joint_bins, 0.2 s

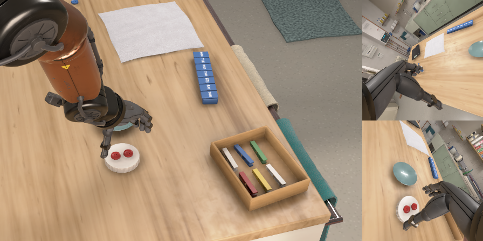R joints 18 64 -1 89 26 -17 -44, 583 -269 819, 0 2 -100, 99 -14 0, 81, tips 13 -10 103, 18 89 104, 3 90 105, -11 90 102. L joints -42 58 -37 92 -8 8 29, 595 15 1010, 0 0 -100, -100 0 0, 81, tips 13 10 103, 18 -89 104, 3 -89 105, -11 -90 102. Torso joints 201. Camera -95 -711 1629, 66 31 -69, 47 -88 5

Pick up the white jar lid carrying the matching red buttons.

128 130 128 126 127 128 128 255 128 128 128 128 128 128 128 128 128 128 128 128 128 128 128 128 128 128 128 255 128 128 128 128 128 128 128 128 128 128 128 128 128
